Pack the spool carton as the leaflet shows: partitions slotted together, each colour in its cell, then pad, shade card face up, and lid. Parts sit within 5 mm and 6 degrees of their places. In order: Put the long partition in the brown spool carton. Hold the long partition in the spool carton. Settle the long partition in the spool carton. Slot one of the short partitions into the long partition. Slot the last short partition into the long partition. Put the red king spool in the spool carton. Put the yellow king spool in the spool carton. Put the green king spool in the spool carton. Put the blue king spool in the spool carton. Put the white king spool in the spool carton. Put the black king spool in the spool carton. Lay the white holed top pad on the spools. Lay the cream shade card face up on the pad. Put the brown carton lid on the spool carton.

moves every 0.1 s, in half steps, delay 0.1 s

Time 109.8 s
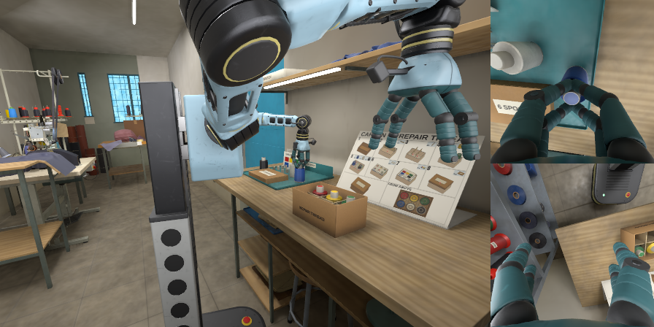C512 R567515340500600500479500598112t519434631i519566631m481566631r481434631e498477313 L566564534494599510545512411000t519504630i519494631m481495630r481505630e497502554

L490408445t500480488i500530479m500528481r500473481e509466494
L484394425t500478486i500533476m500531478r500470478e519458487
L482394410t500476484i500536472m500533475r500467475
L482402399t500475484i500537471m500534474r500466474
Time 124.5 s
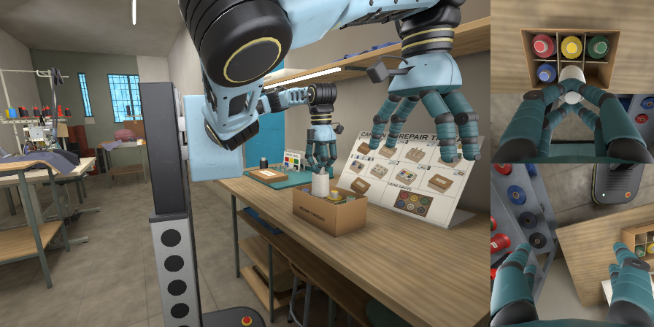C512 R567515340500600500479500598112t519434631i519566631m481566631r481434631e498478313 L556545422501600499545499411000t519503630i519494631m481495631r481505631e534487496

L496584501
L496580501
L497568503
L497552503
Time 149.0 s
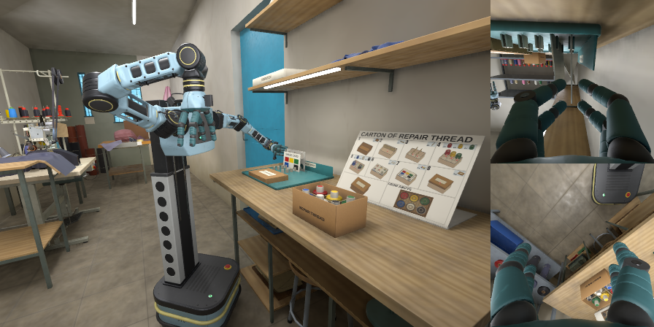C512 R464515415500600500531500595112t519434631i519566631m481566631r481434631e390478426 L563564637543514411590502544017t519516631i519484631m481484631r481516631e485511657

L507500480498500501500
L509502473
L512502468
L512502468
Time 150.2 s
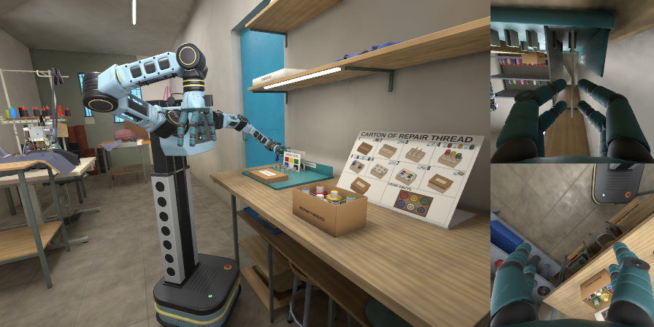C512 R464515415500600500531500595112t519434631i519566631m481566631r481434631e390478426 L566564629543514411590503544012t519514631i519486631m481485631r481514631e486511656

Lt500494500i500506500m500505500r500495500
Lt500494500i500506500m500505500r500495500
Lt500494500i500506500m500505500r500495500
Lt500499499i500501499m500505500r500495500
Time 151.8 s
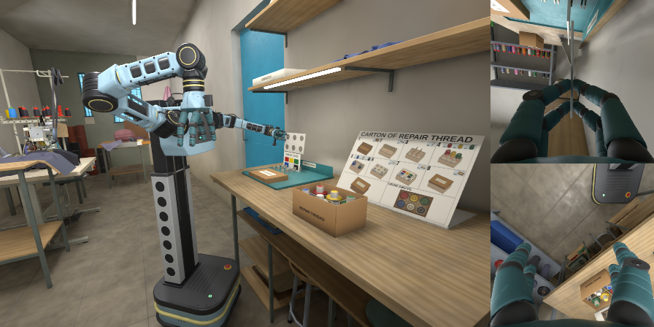C512 R464515415500600500531500595112t519434631i519566631m481566631r481434631e390478426 L565535624545515412586517547000t519506631i519493631m481493631r481506630e467506664

L523494366483488536500
L524500357483488536500
L524504355483488536500
L524506355484488535500
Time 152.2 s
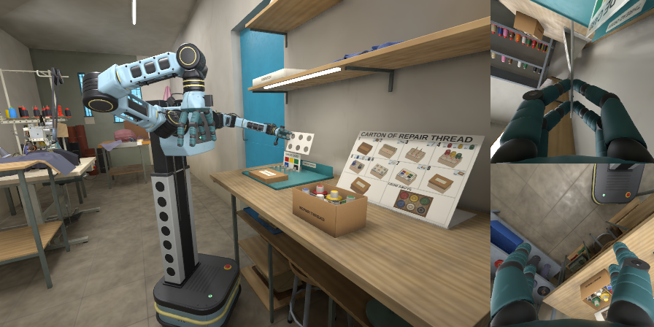C512 R464515415500600500531500595112t519434631i519566631m481566631r481434631e390478426 L569534604547516413579536550000t519506631i519493631m481493631r481506630e468506663

L524506355484488535500
L526506355484486535500
L526504355484486535500
L526506355483486538500
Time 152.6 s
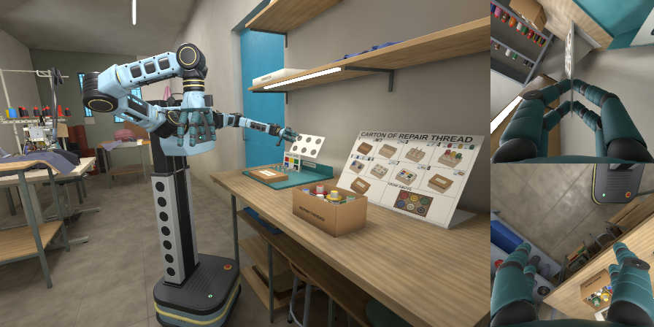C512 R464515415500600500531500595112t519434631i519566631m481566631r481434631e390478426 L574535578550519416564558551000t519506631i519493631m481493631r481506630e481506659

L526506355483488538500
L526506355483488538500
L526506355485486537500
L526506357485486537500
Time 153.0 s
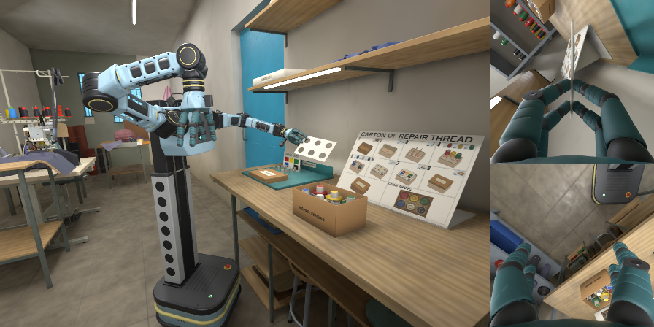C512 R464515415500600500531500595112t519434631i519566631m481566631r481434631e390478426 L578536554551522417546574548000t519506631i519493631m481493631r481506630e495506650

L526506357485486537500
L526506357485486537500
L526506357485486537500
L523506361484488535500
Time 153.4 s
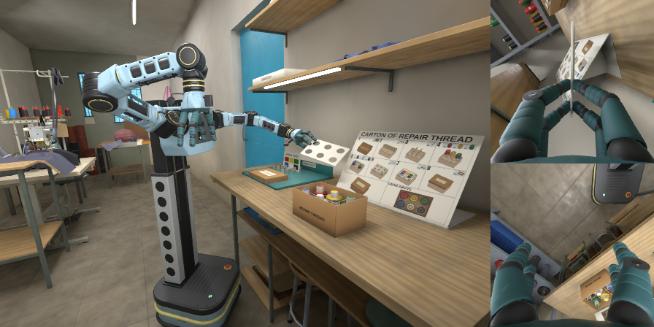C512 R464515415500600500531500595112t519434631i519566631m481566631r481434631e390478426 L582537533552525419528585544000t519506631i519493631m481493631r481506630e507504639

L519504385487490528500
L513504416491492521500
L506504453495494514500
L503502479
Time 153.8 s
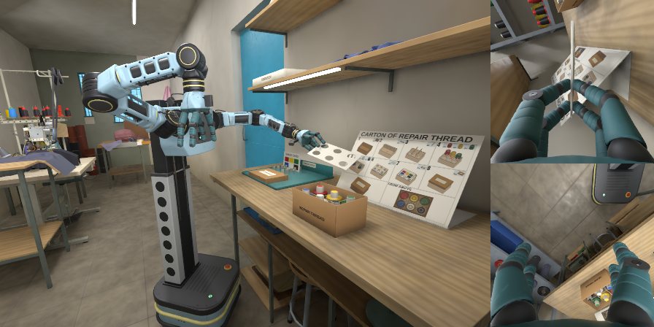C512 R464515415500600500531500595112t519434631i519566631m481566631r481434631e390478426 L586537514553528420512591539000t519506631i519493631m481493631r481506630e516503622

hold
hold
hold
Li500531479m500529480r500473482 B500500499
B497499490
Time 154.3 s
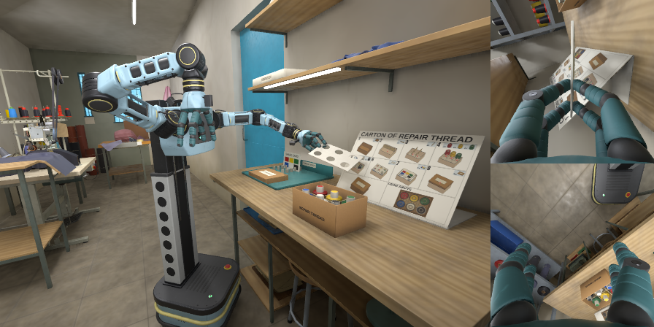C512 R464515415500600500531500595112t519434631i519566631m481566631r481434631e390478426 L586538513553529420509592539000t519506631i519493631m481493631r481506630e517502619

B491498473
B484497454
B479496441
B477495436
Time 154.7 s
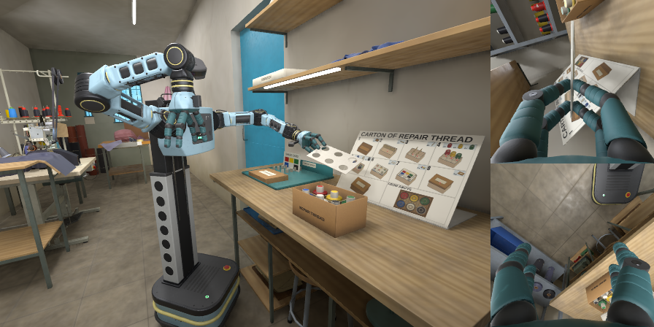C512 R448515412500600500539500592112t519434631i519566631m481566631r481434631e371478431 L579538498545529416513592538000t519506631i519493631m481493631r481506630e519502609

B478495439
B482496448
B488497464
B495499483
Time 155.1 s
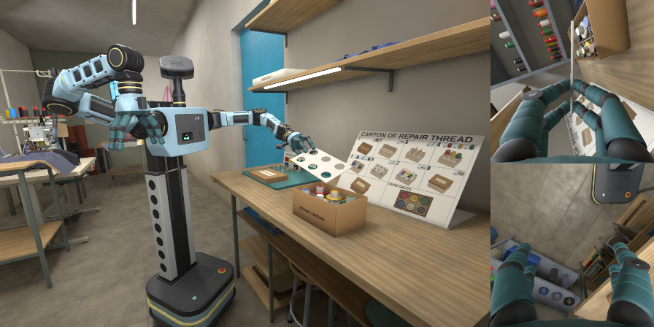C512 R419515410501600500552500585112t519434631i519566631m481566631r481434631e351478438 L561537475532529410519591536000t519506631i519493631m481493631r481506630e520502596

hold
hold
hold
hold
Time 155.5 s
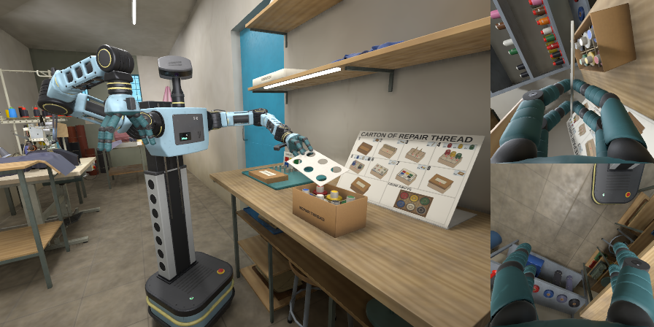C512 R415515410500600500555500584112t519434631i519566631m481566631r481434631e346478440 L559538471530529409519592535000t519506631i519493631m481493631r481506630e520502593

hold
hold
hold
hold
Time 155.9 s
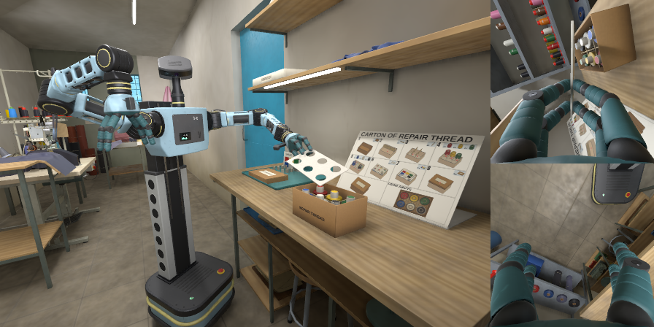C512 R414515410500600500555500584112t519434631i519566631m481566631r481434631e346478440 L558538472530529409520592535000t519506631i519493631m481493631r481506630e520502593

L502502491499500502500
L502504475500498506500
L507510447497496511500
L511516423496494516500
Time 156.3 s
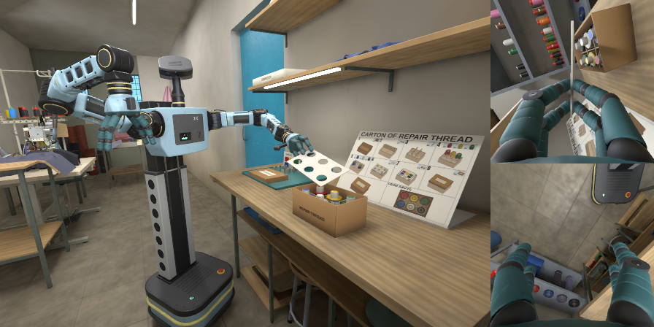C512 R414515410500600500555500584112t519434631i519566631m481566631r481434631e346478440 L558538470529529409518592535000t519506631i519493631m481493631r481506630e520502591

L514520405495492520500
L514520403495492522500
L510516421496492518500t500481489
L506508443497494513500
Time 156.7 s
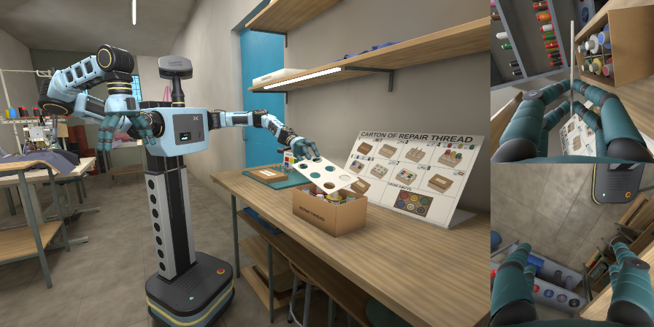C512 R415515410500600500555500584112t519434631i519566631m481566631r481434631e346478440 L561542454529530409506594533000t519506631i519493631m481493631r481506630e518504571

L503504470
hold
hold
hold
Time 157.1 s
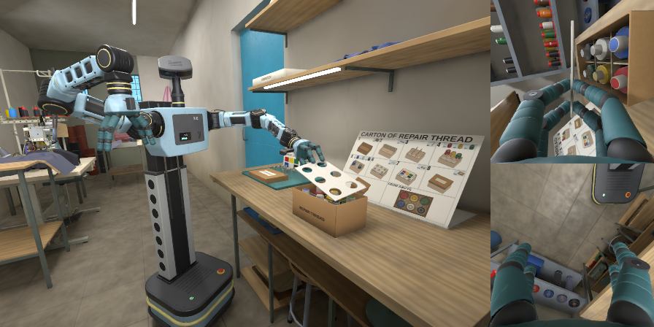C512 R414515410500600500555500584112t519434631i519566631m481566631r481434631e346478440 L562543448530531410501594533000t519506631i519493631m481493631r481506630e516504566

hold
L499498502498500499500
L497500503
L497502503493502498500
L497506503493502498500
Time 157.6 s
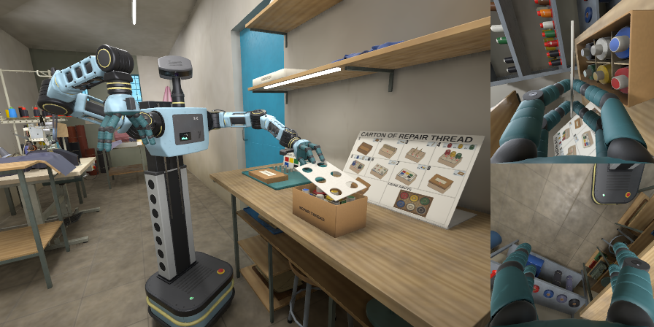C512 R414515410500600500555500584112t519434631i519566631m481566631r481434631e346478440 L561543448530530410502595532000t519506631i519493631m481493631r481506630e517506566

L499518502493500498500
L499526504
L499536504498500499500
L499538504
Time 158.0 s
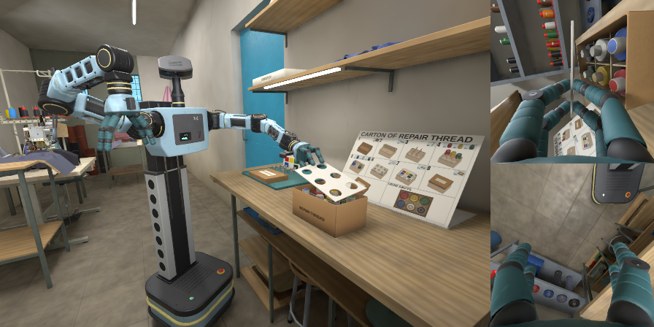C512 R414515410500600500555500584112t519434631i519566631m481566631r481434631e346478440 L561546448530527409502596529000t519506631i519493631m481493631r481506630e516512567

L499538502497500503500
L499536504496498507500
L499530504491494515500
L499526504491492519500t500486493i500524486m500523486r500479488
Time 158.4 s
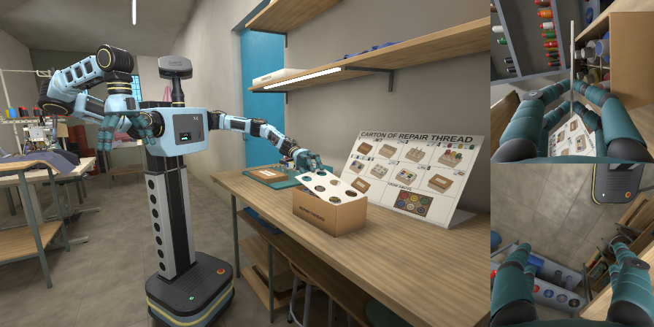C512 R414515410500600500555500584112t519434631i519566631m481566631r481434631e346478440 L561552448530526408500596528000t519506631i519493631m481493631r481506630e515518567

L499520502495494520500t500495498i500509496m500508496r500493497
L498514501501496518500t500501500i500499500m500499500r500501500
L496506499509498512500t500503500i500497500m500497500r500503500
L497500503515498509500t500505500i500495500m500495500r500505500
